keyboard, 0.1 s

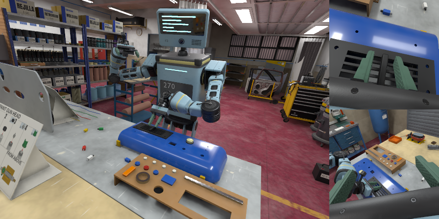R -222 27 1067, 38 29 -88, -91 -5 -41, 110. L -38 413 897, -37 68 -64, -87 0 50, 37. Base. Camera 479, 3 33 94, 100 -8 0

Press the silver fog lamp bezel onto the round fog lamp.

L> s22 k1 z6
